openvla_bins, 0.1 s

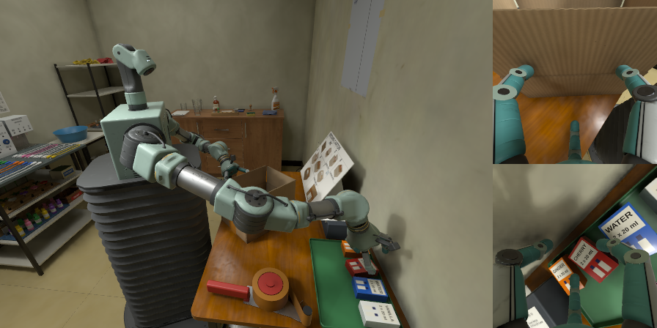R 399 296 717, 48 77 43, -87 48 12, 75, tips 0 -46 146, 40 23 147, -39 22 147. L -28 111 1059, 49 77 -41, -59 -6 -81, 135, tips 0 75 147, 66 -38 146, -65 -38 147. Base. Camera 662, -3 -90 -44

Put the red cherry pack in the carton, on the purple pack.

128 130 130 128 128 128 109 128 131 128 125 127 127 130 127 127 128 128 128 128 128 128 243 128 128 128 128 128 128 128 128 128 128 128 128
